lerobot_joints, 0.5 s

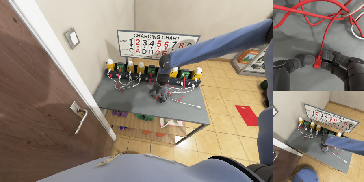R joints 100 34 -124 120 -61 -7 -65, 614 -158 2, 0 0 -100, -55 -84 0, 13, tips 0 -20 158, 15 15 160, -15 16 160. Torso joints 702. Base. Camera 132 -3 711, 62 2 -79, 3 -100 0
{"j1.pos": 99.9, "j2.pos": 33.9, "j3.pos": -124.0, "j4.pos": 119.6, "j5.pos": -61.2, "j6.pos": -6.7, "j7.pos": -65.3, "grip.pos": 9, "thumb_x.pos": 0.0, "thumb_y.pos": -20.0, "thumb_z.pos": 158.2, "index_x.pos": 15.2, "index_y.pos": 15.3, "index_z.pos": 159.5, "middle_x.pos": -15.2, "middle_y.pos": 15.7, "middle_z.pos": 159.6, "t1.pos": 702.3, "forward.pos": 0.0, "left.pos": 0.0, "turn_left.pos": 0.0}

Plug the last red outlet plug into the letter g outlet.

{"j1.pos": 99.8, "j2.pos": 33.9, "j3.pos": -124.1, "j4.pos": 119.5, "j5.pos": -61.2, "j6.pos": -6.8, "j7.pos": -65.4, "grip.pos": 0, "thumb_x.pos": 0.0, "thumb_y.pos": -8.3, "thumb_z.pos": 153.0, "index_x.pos": 15.2, "index_y.pos": 5.9, "index_z.pos": 155.5, "middle_x.pos": -15.2, "middle_y.pos": 6.7, "middle_z.pos": 155.3, "t1.pos": 702.0, "forward.pos": 0.0, "left.pos": 0.0, "turn_left.pos": 0.0}
